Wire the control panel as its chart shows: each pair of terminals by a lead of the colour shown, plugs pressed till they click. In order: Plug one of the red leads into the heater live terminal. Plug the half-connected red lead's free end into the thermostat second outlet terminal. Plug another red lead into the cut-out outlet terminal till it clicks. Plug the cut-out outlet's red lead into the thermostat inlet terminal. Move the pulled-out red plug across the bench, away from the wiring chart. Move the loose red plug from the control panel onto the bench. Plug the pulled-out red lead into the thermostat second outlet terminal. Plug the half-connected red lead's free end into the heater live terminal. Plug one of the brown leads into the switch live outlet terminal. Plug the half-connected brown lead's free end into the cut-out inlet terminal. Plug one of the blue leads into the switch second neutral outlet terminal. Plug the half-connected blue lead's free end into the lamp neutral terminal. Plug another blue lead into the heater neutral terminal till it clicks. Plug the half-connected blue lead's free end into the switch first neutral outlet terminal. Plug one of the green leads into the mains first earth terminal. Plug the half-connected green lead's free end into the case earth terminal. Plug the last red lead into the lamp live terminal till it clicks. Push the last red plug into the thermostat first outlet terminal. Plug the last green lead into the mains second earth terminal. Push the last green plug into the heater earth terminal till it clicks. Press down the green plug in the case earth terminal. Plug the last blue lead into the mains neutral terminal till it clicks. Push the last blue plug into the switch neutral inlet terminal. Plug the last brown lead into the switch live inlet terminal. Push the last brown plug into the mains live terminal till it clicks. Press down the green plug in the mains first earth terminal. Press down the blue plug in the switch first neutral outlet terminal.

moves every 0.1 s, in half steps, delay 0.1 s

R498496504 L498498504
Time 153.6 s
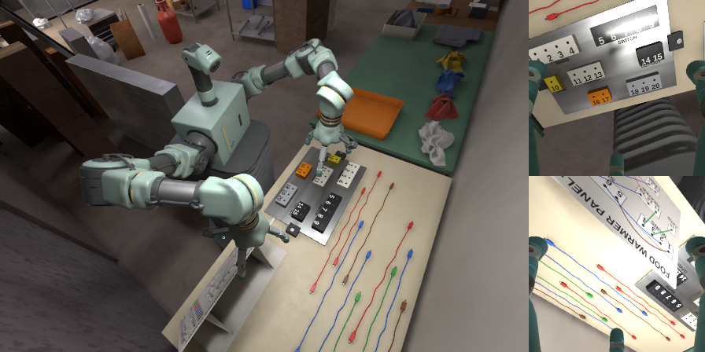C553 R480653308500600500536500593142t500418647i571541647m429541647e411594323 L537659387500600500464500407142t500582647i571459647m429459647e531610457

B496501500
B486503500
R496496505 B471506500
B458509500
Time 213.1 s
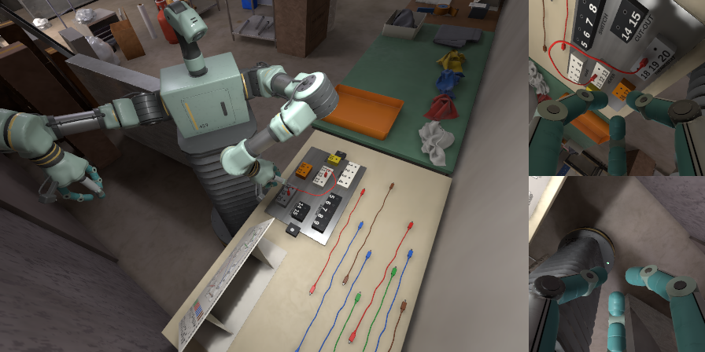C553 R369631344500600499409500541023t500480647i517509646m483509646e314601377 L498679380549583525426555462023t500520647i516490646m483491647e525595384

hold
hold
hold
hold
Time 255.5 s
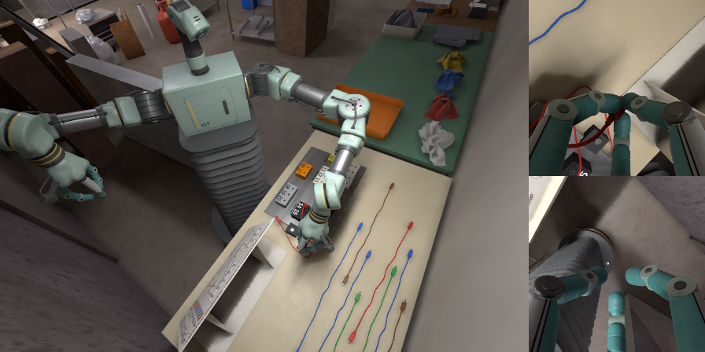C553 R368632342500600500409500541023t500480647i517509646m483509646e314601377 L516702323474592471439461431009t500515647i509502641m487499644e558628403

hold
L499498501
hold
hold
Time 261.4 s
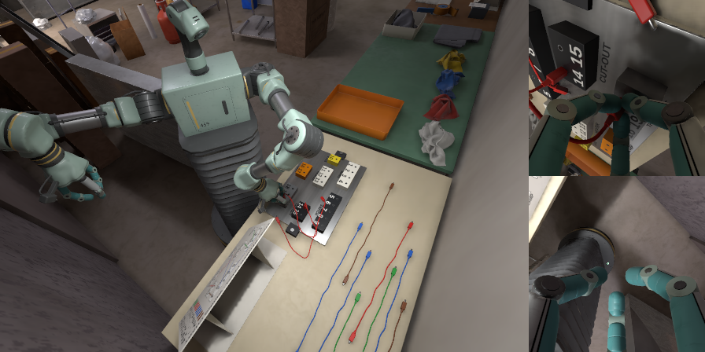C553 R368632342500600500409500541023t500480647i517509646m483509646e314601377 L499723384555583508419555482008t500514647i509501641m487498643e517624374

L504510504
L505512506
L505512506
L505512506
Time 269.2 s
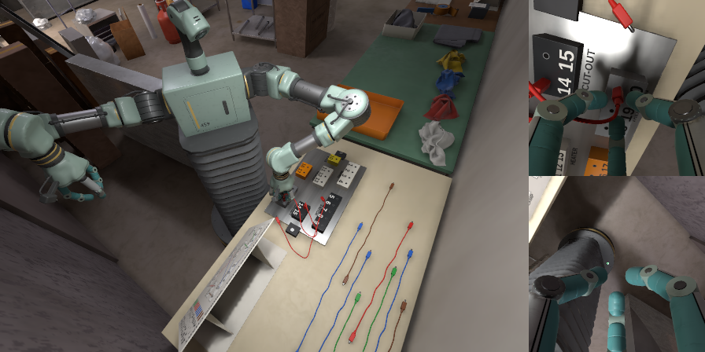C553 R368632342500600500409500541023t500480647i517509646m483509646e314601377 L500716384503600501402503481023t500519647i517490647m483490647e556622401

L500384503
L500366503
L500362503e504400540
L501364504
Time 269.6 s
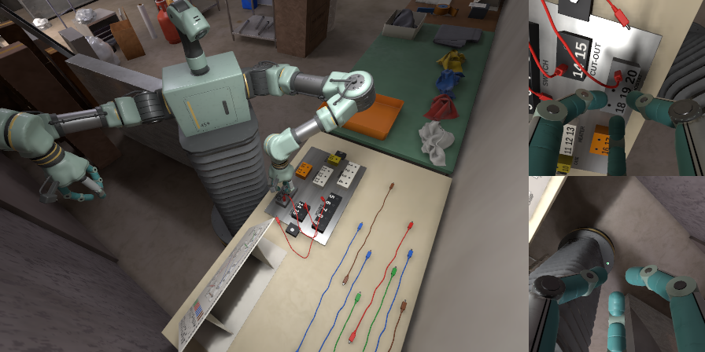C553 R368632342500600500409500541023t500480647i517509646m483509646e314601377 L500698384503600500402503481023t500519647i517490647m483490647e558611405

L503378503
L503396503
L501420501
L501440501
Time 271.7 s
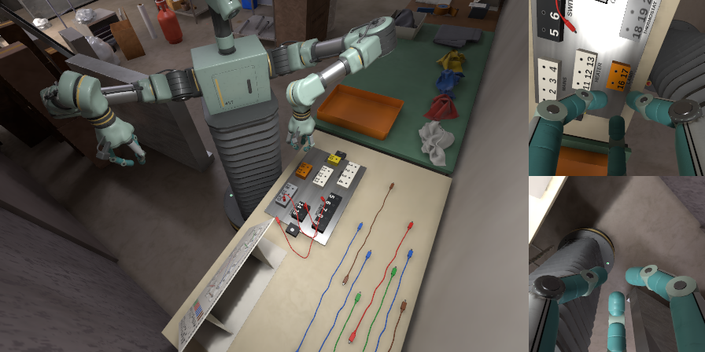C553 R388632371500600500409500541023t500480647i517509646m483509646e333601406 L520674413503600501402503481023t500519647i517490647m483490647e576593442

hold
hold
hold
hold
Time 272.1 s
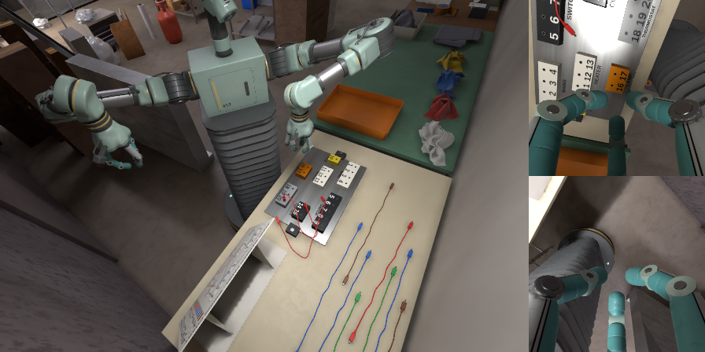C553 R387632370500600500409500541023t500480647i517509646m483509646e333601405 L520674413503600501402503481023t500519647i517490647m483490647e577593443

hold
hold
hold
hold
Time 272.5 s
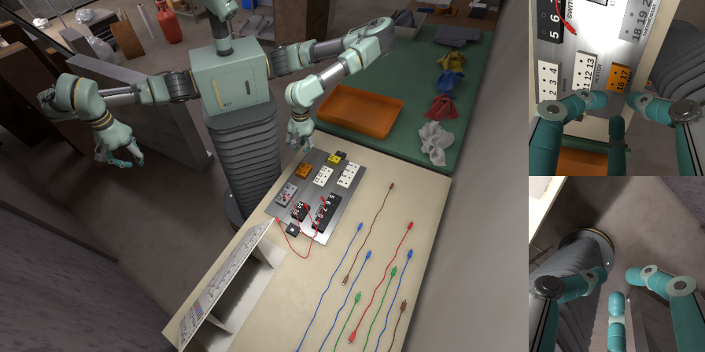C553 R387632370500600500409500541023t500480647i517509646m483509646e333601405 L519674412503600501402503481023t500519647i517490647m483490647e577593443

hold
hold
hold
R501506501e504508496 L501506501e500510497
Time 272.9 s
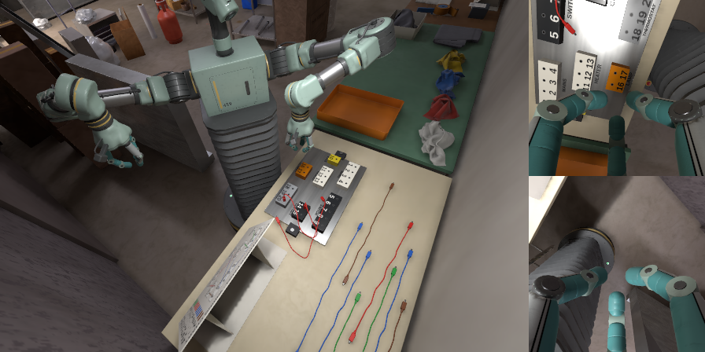C553 R387632370500600500409500541023t500480647i517509646m483509646e333601405 L519674412503600501402503481023t500519647i517490647m483490647e577593442

R501520501e504522496 L501520501e500524497
R501540501e502540496 L501540501e500542497
R500556503e500554497 L500558503e500556494
R501560504e500560497 L500562503e500562494
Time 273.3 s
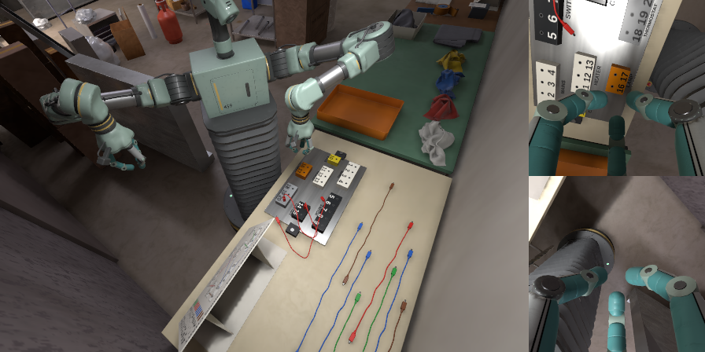C553 R387638370500600500409500541023t500480647i517509646m483509646e333606405 L519679412503600501402503481023t500519647i517490647m483490647e577598442

R501560504e500560497 L500562503e499562496
R501554504e503558497 L500556503e499560499
R500556503e503558497 L501556504e499560499
R500552503e504556496 L501554504e500558500
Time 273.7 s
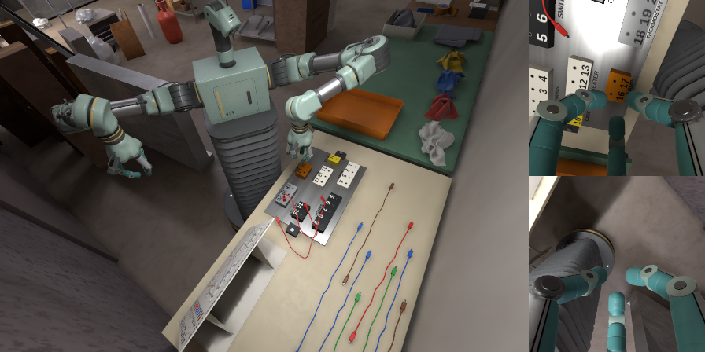C553 R387646370500600500409500541023t500480647i517509646m483509646e332613405 L519688412503600501402503481023t500519647i517490647m483490647e577605442

R501554501e504556496 L500554503e499558499
R503548503e504554496 L500548503e499556501
R503536503e506542497 L500536503e498546504
Re506524497
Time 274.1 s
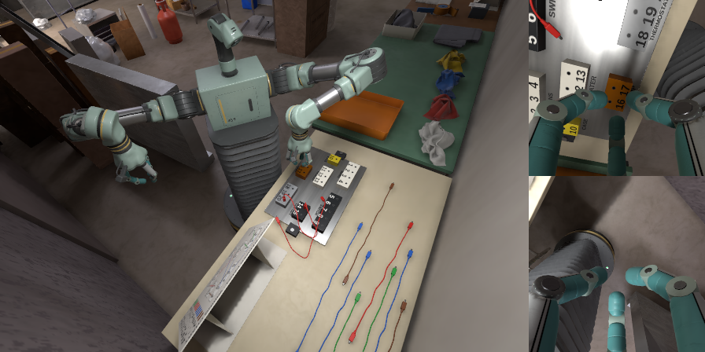C553 R387656370500600500409500541023t500480647i517509646m483509646e333624405 L519697412503600501402503481023t500519647i517490647m483490647e577616442

L501506501
hold
hold
R500500503
hold
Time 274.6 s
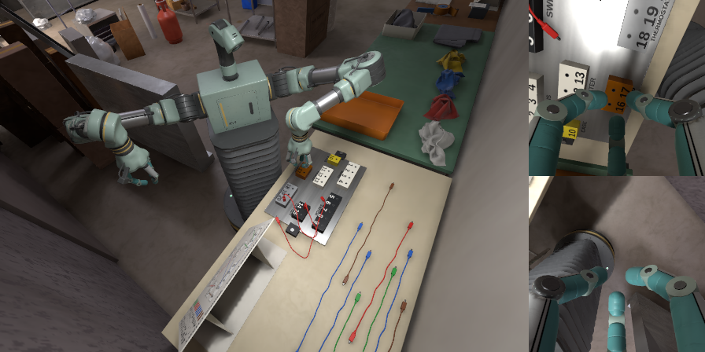C553 R387657370500600500409500541023t500480647i517509646m483509646e333625405 L519698412503600501402503481023t500519647i517490647m483490647e577617443

Lt500498500i498501500m502501500
L493500493500492503500t500496499i496502498m504503498
L484500482498482507500t500498500i499501500m501501500
L473502468497470511500
L468502459495462515500i501500501m499499501
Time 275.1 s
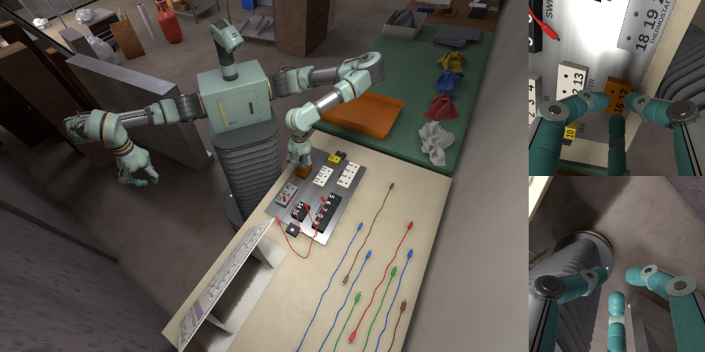C553 R387657370500600500409500541023t500480647i517509646m483509646e333625405 L518698410501600501403501476018t500517646i515491646m485492646e576618441

L464502455492458518500
L465502453492454518500
L462502453489454518500
L464502455489454518500
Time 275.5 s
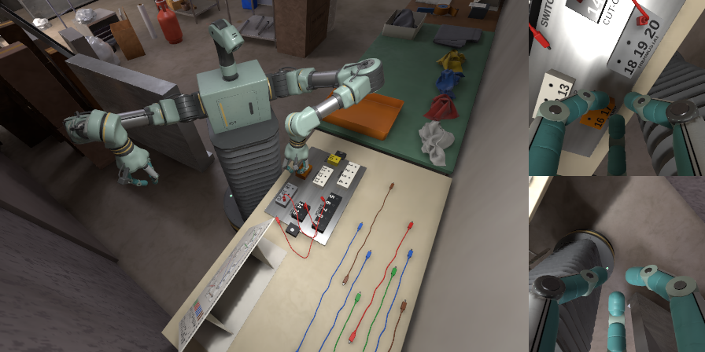C553 R387657370500600500409500541023t500480647i517509646m483509646e333625405 L512699403493600496411492455019t500517647i516491647m485491647e576622438

L462502453488454516500
L462502453488454516500
L461502454487454515500
L461504454485454514500
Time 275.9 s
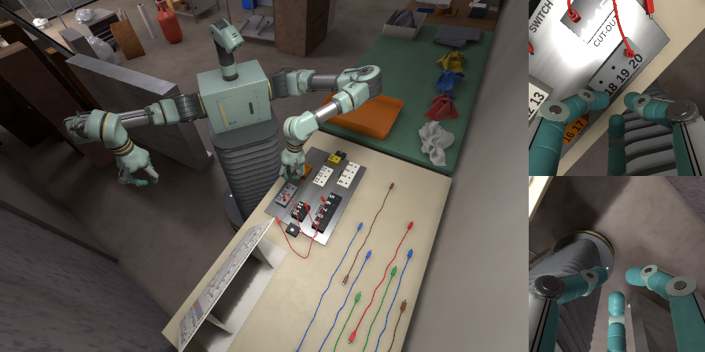C553 R387657370500600500409500541023t500480647i517509646m483509646e333625405 L507699396487598489424483437019t500517647i516491647m485491647e575625435

L461502454485454514500
L461504454484454512500e477514466
L461504454482454513500e475512466
L461506454483454511500e466510460
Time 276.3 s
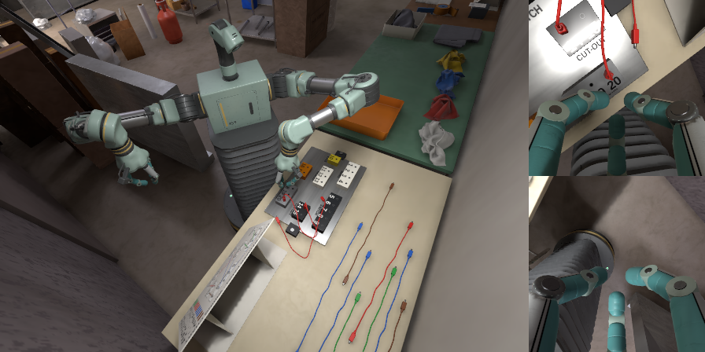C553 R387657370500600500409500541023t500480647i517509646m483509646e333625405 L500700388484596478444473422019t500517647i516491647m485491647e572628430

L462508456481454509500e464516457
L462510456481454506500
L462514456481454506500
L462518456480454505500
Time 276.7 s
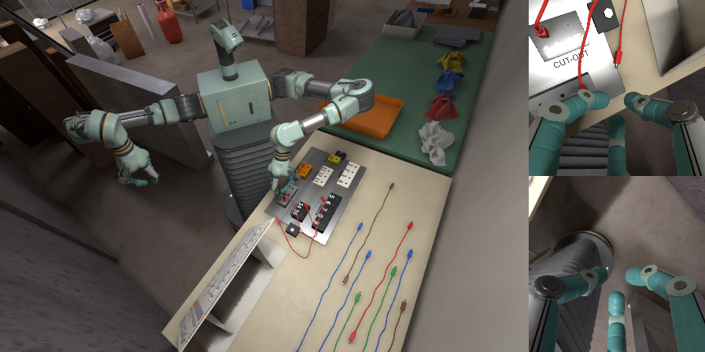C553 R387657370500600500409500541023t500480647i517509646m483509646e333625405 L494701380486593465466462414019t500517647i516491647m485491647e567630424

L463524460480454505500
L466532463479454503500
L470540470479454503500
L477550478479454501500
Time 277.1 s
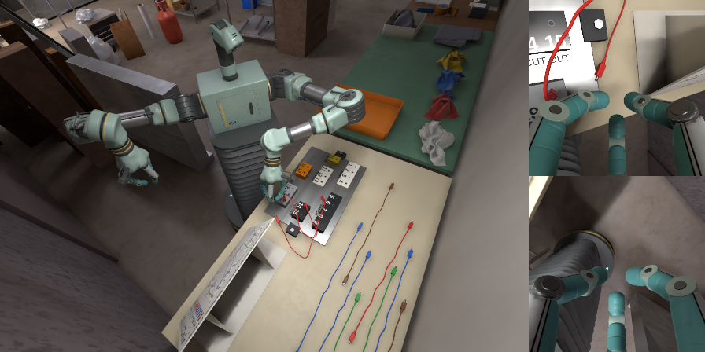C553 R387657370500600500409500541023t500480647i517509646m483509646e333625405 L488706372496588452492452413019t500517647i516491647m485491647e555635413

L484556488480454499500
L490560495479454498500
L494562500479454498500e420530457
L497560503480456496500e411520459
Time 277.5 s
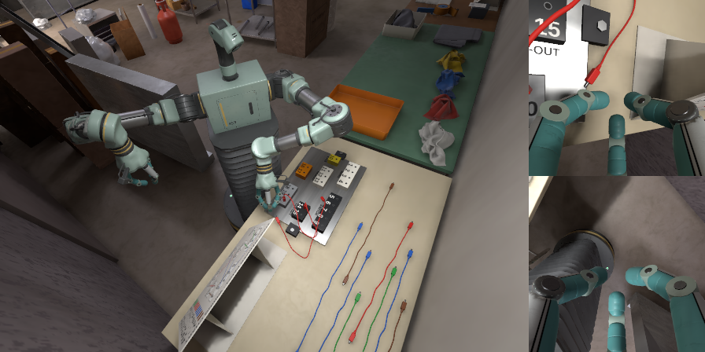C553 R387657370500600500409500541023t500480647i517509646m483509646e333625405 L486714369508583444510444418019t500517647i516491647m485491647e546639407

L497556503483464496500e418512467
L498546504489474497500e430508474
L500530503e457506485
L503514503
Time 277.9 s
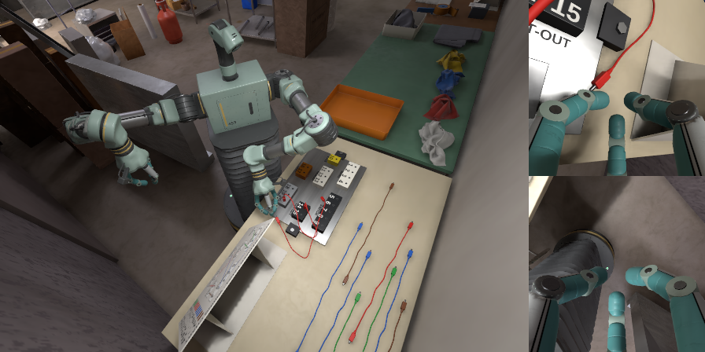C553 R387657370500600500409500541023t500480647i517509646m483509646e333625405 L485723369521577440526436427019t500517647i516491647m485491647e533642402

hold
hold
hold
L500498503
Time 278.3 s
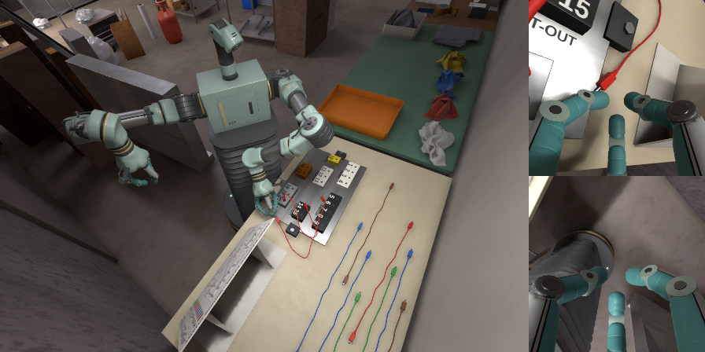C553 R387657370500600500409500541023t500480647i517509646m483509646e333625405 L486725369523576440527435429019t500517647i516491647m485491647e531642401

hold
hold
L500498503
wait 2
L510500493
L522502485497500500500e513498505
L534510477e517496506
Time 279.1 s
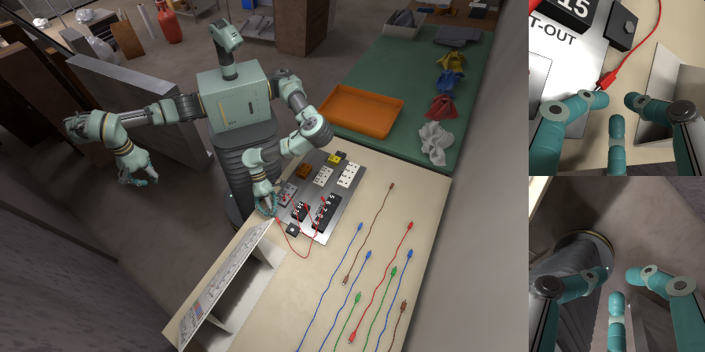C553 R387657370500600500409500541023t500480647i517509646m483509646e333625405 L486725368523576440527435429019t500517647i516491647m485491647e531642401

L538514473496498498500e513494505
L529520481e507498502
L516522488e492502497
L495520494
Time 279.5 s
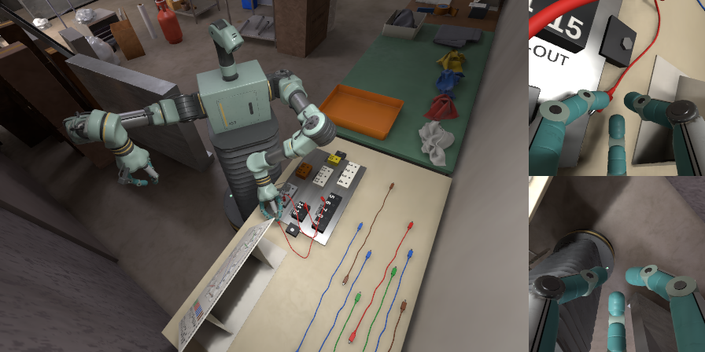C553 R387657370500600500409500541023t500480647i517509646m483509646e333625405 L491728364524575438527434430019t500517647i516491647m485491647e533642402

L480516494
L478518493
L483520496
L492516500
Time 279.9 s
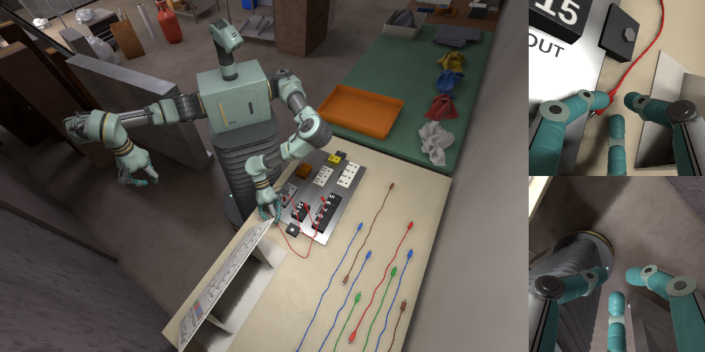C553 R387657370500600500409500541023t500480647i517509646m483509646e333625405 L488731363524575438527434430019t500517647i516491647m485491647e529643400

hold
Li499498501
Li499496501
Li500495501
Li500494501
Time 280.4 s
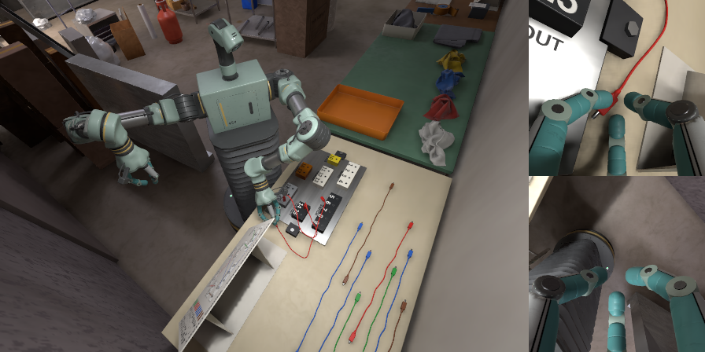C553 R387657370500600500409500541023t500480647i517509646m483509646e333625405 L488733363524575438527434430018t500517647i515495646m485491647e528645400

Lt500498500i499497501m514508494
Li486504495m516509491
Li483506491m515509491
L501500501m514508490
Lm516504489
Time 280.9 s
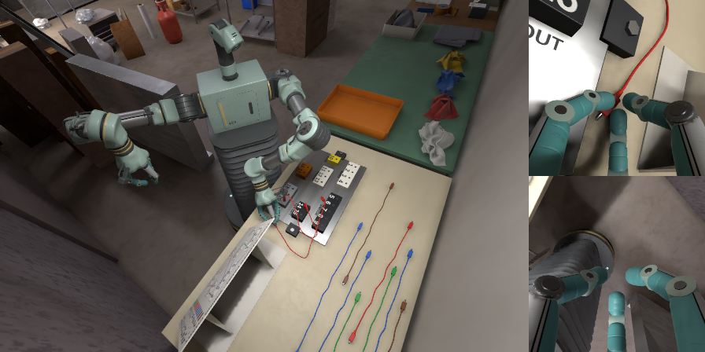C553 R387657370500600500409500541023t500480647i517509646m483509646e333625405 L488733363524575438527434430008t500515647i512496645m492499642e528645400

Li488505492m513499493
Li491503494m511501493
hold
hold
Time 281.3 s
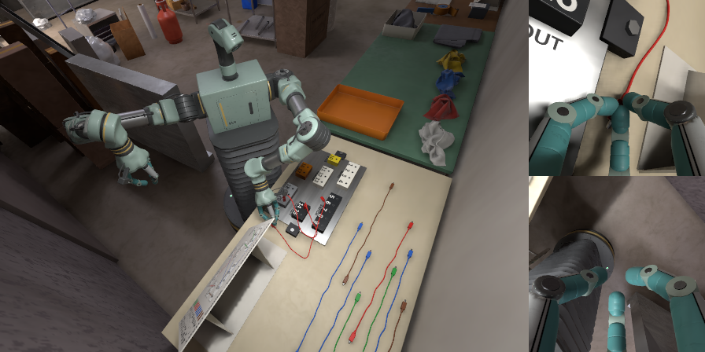C553 R387657370500600500409500541023t500480647i517509646m483509646e333625405 L488733363524575438527434430002t500516647i507497642m498503638e528645400

hold
hold
hold
L501496501
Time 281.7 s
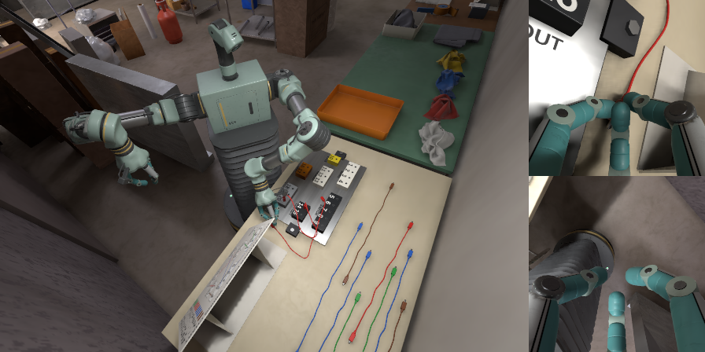C553 R387657370500600500409500541023t500480647i517509646m483509646e333625405 L488733363524575438527434430005t500516647i504495641m505507632e528645400

hold
hold
hold
hold
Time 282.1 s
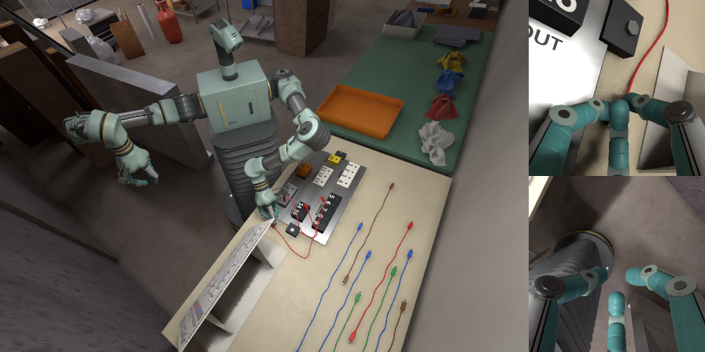C553 R387657370500600500409500541023t500480647i517509646m483509646e333625405 L488733363524575438527434430005t500515647i502496640m508507630e528645400

Lt500499499
hold
Lt500506499i507498505m499496505
Li514494506m487490512
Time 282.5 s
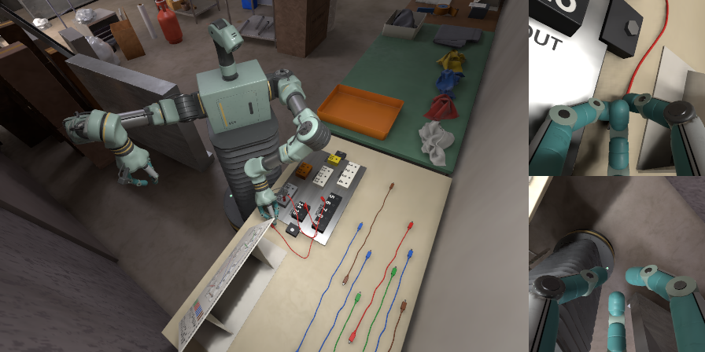C553 R387657370500600500409500541023t500480647i517509646m483509646e333625405 L488733363524575438527434430004t500515646i502496640m508507630e528645400

Lt500505499i514495505
Lt500501499i513496502m487492508
L503500503t500499499i513495502m488492505
Lt500500501i513493503m488493504
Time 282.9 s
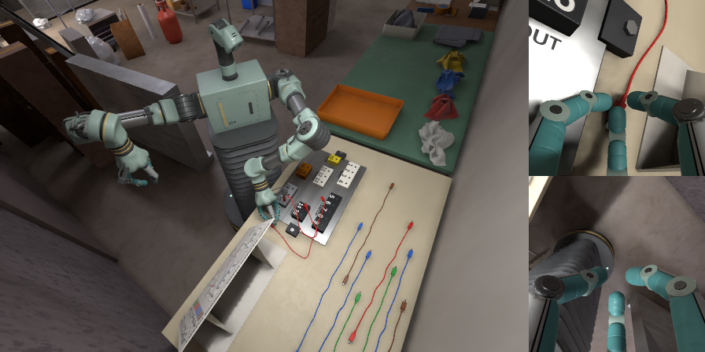C553 R387657370500600500409500541023t500480647i517509646m483509646e333625405 L487733363524575438527434430011t500520645i514493644m496498642e528645400

Lt500502501i515489504m488493504
Lt500503502i515486505m487492504
Li512484504m486490505
Li508483504m486487505
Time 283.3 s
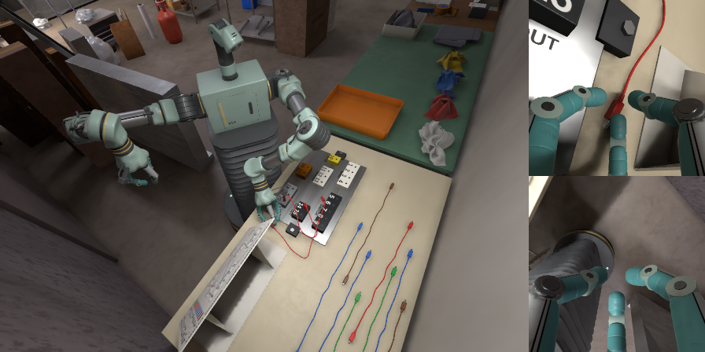C553 R387657370500600500409500541023t500480647i517509646m483509646e333625405 L487732362524575438527433430025t500522646i521491645m485493645e528644400

Li504482503m486485505
Li502483503m487483505
Li500484503m488482504
Li499486503m489482504
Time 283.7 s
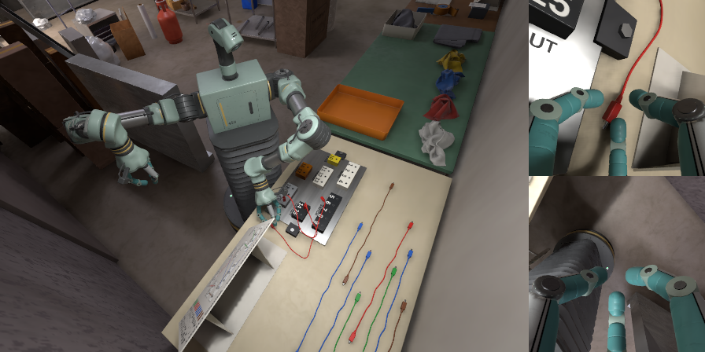C553 R387657370500600500409500541023t500480647i517509646m483509646e333625405 L488731362524574438527433431030t500523647i520487647m480490646e529644400

Li499487503m491481504
L500506508t500494500i496504500m504501501
L498494510
L495480518503502500500i498504499
L493464528503500500500t500498499i497503498m503498499
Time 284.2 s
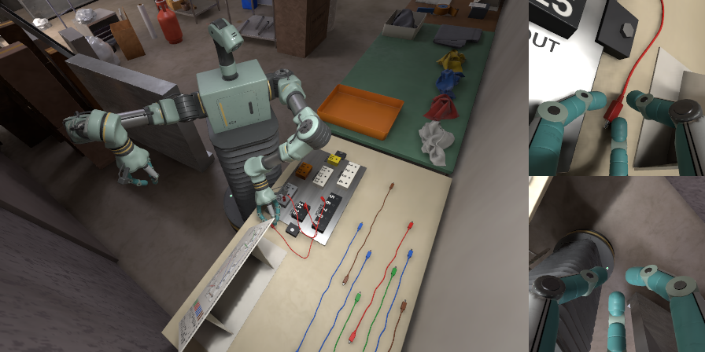C553 R387657370500600500409500541023t500480647i517509646m483509646e333625405 L487731363524575438527434430022t500518647i516490647m482492646e529643400

L490460536i500501500m503500500
L489464538501500501500
L492474529501500501500t500501501
Lt500501501
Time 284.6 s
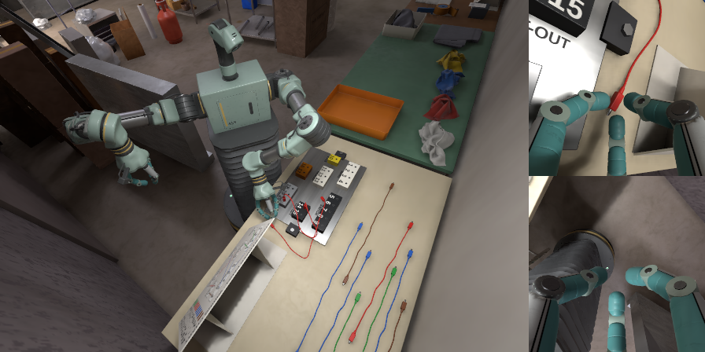C553 R387657370500600500409500541023t500480647i517509646m483509646e333625405 L486726367524576439527435429019t500517646i515491647m484491647e528639401

hold
hold
hold
hold
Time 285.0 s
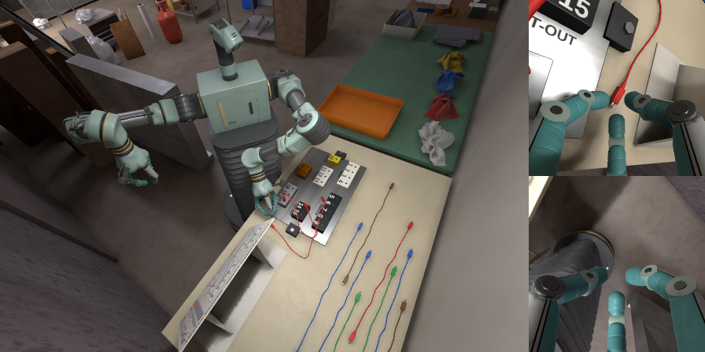C553 R387657370500600500409500541023t500480647i517509646m483509646e333625405 L485725369524576440527435429019t500518647i515491647m485491647e528638401

L500482503500494500500e493486501
L499464501501486501500e491474502
L499436501503478503500e488452508
L499416499506472503500e494444511
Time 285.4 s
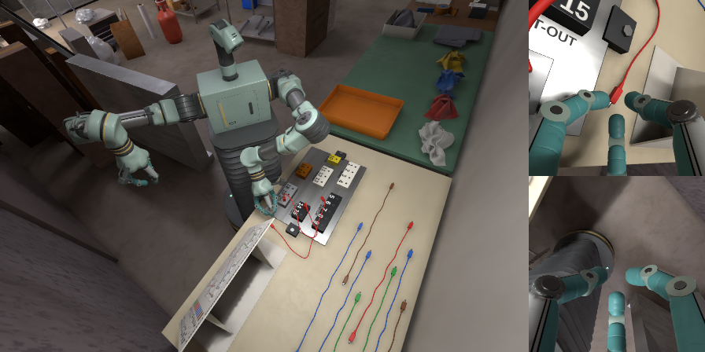C553 R387657370500600500409500541023t500480647i517509646m483509646e333625405 L485722369526576441530435430019t500518647i515491647m485491647e527636401

L496394496507472505500
L489390488508474503500
L478434476508478506500
L469496469508482506500
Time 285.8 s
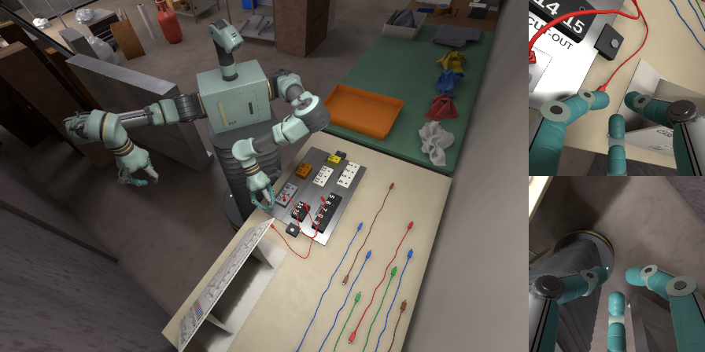C553 R387657370500600500409500541023t500480647i517509646m483509646e333625405 L484706367533579449543439433019t500518647i516491647m485491647e526625404

L471556472508486506500
L482588481507488505500
L493594493506492503500
L500584500503494503500
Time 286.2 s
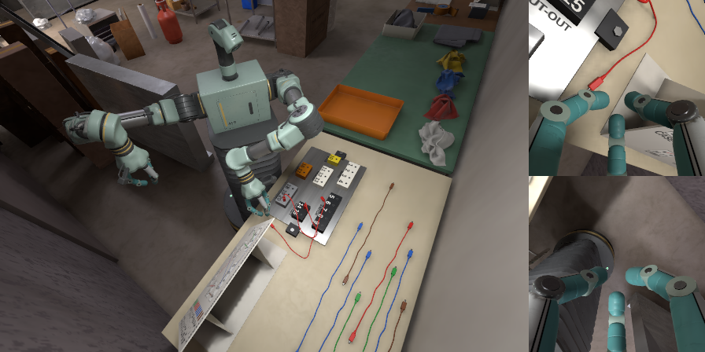C553 R387657370500600500409500541023t500480647i517509646m483509646e333625405 L480714363534582454549443434019t500518647i516491647m485491647e522631401

L503566503503496503500
L501548504
L503530503
hold
